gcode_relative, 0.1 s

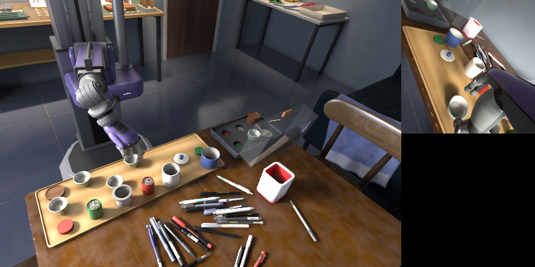R 615 -41 63, 0 0 -100, 85 53 0, 56, tips 15 12 122, 24 83 123, 6 84 123, -9 31 78, -18 32 71. Base. Camera 1216 -217 682, -61 47 -64, 54 84 10

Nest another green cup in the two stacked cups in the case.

G91 G1 X-0.2 Y-0.1 Z-4.4 A0.0 B0.0 C0.0 S57.2
